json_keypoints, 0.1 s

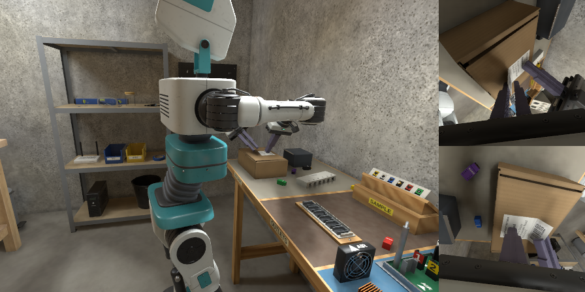R 480 139 104, -11 44 -89, -98 7 16, 0. L 407 154 118, 33 -76 -56, 78 -12 62, 12. Base. Camera -200 -785 422, 39 88 -26, 92 -40 2
{"right": {"points": [493.2, 86.3, 210.9, 489.4, 138.2, 102.3, 469.7, 139.6, 105.5]}, "left": {"points": [367.9, 245.8, 184.6, 419.8, 152.5, 127.5, 394.9, 156.3, 107.7]}, "base": [0.0, 0.0, 0.000]}

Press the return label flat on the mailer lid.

{"right": {"points": [493.7, 86.7, 206.3, 490.4, 138.7, 97.7, 470.2, 140.1, 100.9]}, "left": {"points": [368.1, 246.1, 185.3, 419.6, 152.6, 128.1, 394.6, 156.4, 108.4]}, "base": [-0.1, 0.0, 0.000]}
